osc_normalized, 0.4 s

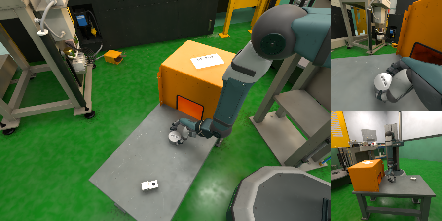R 615 3 23, 36 43 -82, 76 -65 -1, 48, tips 15 16 124, 21 78 125, 4 78 125. Camera 402 385 722, 36 -54 -76, -85 -52 -4

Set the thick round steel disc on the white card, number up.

[-0.001, -0.038, 0.304, 0.000, 0.002, -0.014, 0.31, 0.000, 0.000, 0.000, 0.000, 0.000, 0.000, 0.000, 0.000, 0.000]
